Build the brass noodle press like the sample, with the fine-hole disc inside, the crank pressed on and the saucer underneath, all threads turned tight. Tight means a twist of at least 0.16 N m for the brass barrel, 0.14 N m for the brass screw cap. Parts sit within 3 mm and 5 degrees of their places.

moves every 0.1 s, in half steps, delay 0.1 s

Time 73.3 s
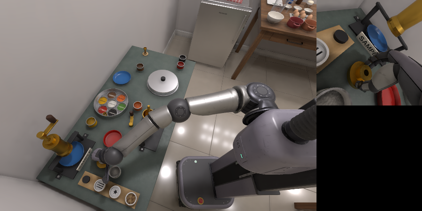C558 R439691291500600500406500534040t512514605i520567606m506566606r492534556e522620320

Rt500505500i500494500m500494500
Ri500494500m500494500
Rt500500499i500493500m500494500
Ri500493500m500499500
Rt501507499i500496499m500497499
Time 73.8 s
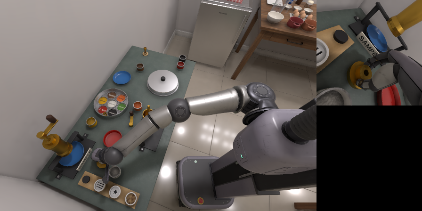C558 R439691291500600500406500534031t512515605i520559606m506559606r492534556e522620320

Rt502518496i499495498m499494497r500500498
Rt502525494i499493497m499491496
Rt502519496i499493498m499493497r500500497
Ri499492498m500492497
Rt501517496i499491498r500500498
Rt501518496r500500498
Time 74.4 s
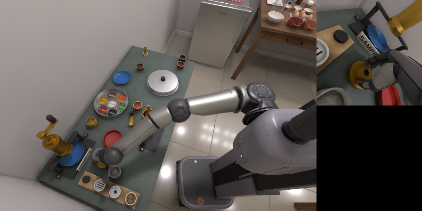C558 R439691291500600500406500534028t513518604i520559605m505559605r492534553e522620320

Rt501518495r500500498
Rt501519495m500491497r500500498
Ri498490498r500500498
Rr500500498
R503490499t502520495r500501498
R503480499t502521494i499489497m500490497
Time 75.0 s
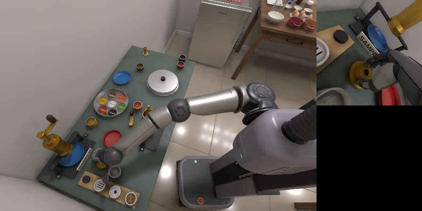C558 R439691291500600500406500534028t512518604i520559606m505559605r492534549e522620321

R503456499r500501499
R506430500500498500500r500501499
R518398498500488500500t502523493i498488497m499489496
R532378499500474500500
R550366498500456500500r500501499
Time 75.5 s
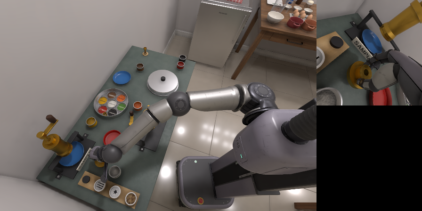C558 R440679291500600500405500530028t512518604i521559605m506559605r492535547e522607328

R565364497500440500500
R578364497500430500500
R585368496500426500500
R591372496500424500500
R596378496500422500500
